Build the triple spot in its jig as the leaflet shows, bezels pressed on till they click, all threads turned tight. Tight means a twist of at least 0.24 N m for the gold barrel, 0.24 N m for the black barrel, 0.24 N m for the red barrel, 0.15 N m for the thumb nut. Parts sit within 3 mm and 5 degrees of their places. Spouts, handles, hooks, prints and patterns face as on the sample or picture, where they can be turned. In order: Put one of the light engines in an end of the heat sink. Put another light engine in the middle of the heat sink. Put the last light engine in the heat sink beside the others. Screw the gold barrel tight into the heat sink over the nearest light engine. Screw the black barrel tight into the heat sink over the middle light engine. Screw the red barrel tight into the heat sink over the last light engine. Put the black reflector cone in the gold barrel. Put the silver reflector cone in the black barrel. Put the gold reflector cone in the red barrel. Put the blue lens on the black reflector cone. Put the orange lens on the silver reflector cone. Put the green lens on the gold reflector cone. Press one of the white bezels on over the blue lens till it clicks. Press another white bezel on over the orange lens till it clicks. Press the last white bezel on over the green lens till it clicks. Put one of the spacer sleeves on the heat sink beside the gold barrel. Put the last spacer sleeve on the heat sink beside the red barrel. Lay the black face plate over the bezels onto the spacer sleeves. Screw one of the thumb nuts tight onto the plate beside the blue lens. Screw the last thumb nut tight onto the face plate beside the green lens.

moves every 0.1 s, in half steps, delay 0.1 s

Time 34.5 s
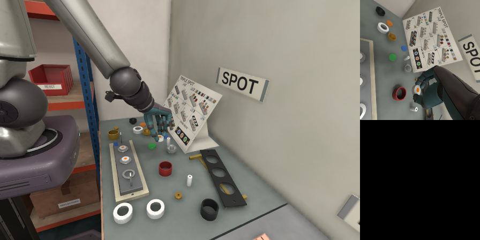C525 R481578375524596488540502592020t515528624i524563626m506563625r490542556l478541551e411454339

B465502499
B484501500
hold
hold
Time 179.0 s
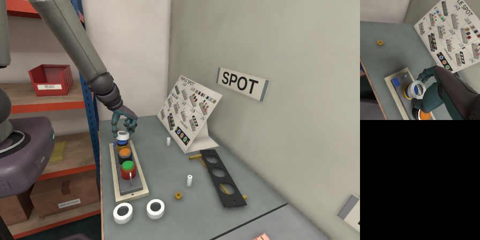C525 R446592399489598485561519577045t515517624i524576625m507577625r490542556l478542551e423460343

R500520500
R499514497
R499510497
R496506494
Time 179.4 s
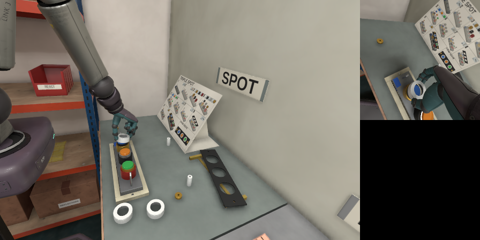C525 R446596399489598485561519577045t515517624i524576625m507577625r490542556l478542551e428462344

R493504491
R493502491503500499500
R495504492505500498500
R497506492509500493500
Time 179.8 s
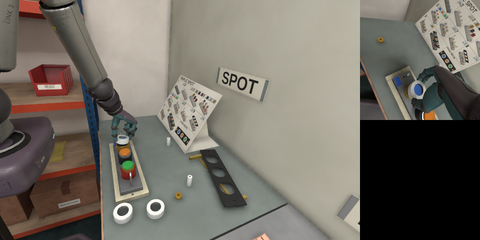C525 R445597398489598485561518577045t515517624i524576625m507577625r490542556l478542551e431463342

R497508492516500487500
R497506492522500483500
R495502496524500483500
R497498497518500487500
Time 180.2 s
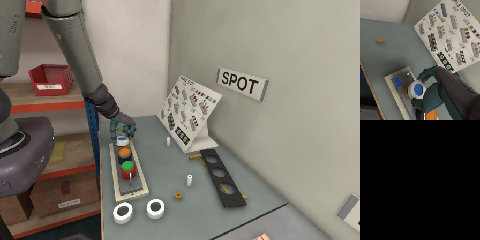C525 R445598398496600494562507578045t515517624i524576625m507577625r490542556l478542551e443470332

R498498499
hold
hold
hold
